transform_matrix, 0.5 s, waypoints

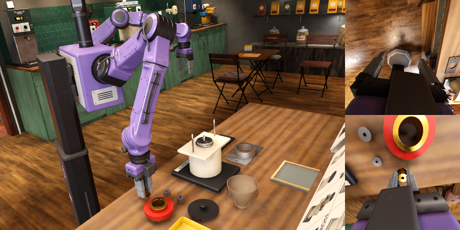R 12 -539 38, 0 0 -100, -94 -33 0, 23. L 586 35 254, 0 0 -100, 0 -100 0, 94. Base. Camera -286 -1295 633, 46 80 -38, 85 -52 -8
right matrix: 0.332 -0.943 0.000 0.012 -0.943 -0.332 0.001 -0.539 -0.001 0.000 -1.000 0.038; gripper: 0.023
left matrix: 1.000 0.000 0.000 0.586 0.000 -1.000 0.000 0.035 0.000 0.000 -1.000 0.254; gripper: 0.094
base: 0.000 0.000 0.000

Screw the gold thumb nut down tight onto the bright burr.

right matrix: 0.793 -0.610 -0.001 0.131 -0.610 -0.793 0.003 -0.542 -0.002 -0.002 -1.000 0.183; gripper: 0.000
left matrix: 1.000 0.000 0.000 0.585 0.000 -1.000 0.000 0.036 0.000 0.000 -1.000 0.254
